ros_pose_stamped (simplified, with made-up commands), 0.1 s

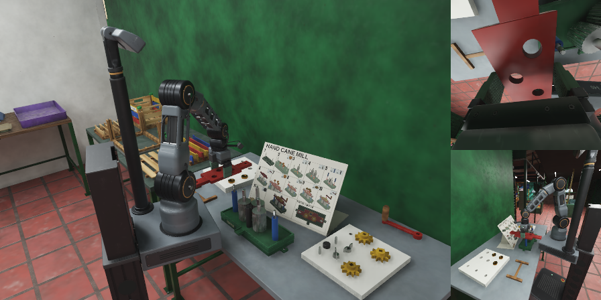R 301 232 215, 0 0 -100, 26 -96 0, 90. Base. Camera -99 -1101 918, 28 87 -40, 94 -33 -7
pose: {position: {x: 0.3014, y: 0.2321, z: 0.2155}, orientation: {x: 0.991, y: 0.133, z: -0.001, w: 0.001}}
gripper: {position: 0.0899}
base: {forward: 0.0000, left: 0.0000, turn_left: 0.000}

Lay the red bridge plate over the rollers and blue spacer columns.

pose: {position: {x: 0.3095, y: 0.2100, z: 0.2264}, orientation: {x: 0.999, y: 0.046, z: -0.003, w: 0.001}}
gripper: {position: 0.0680}
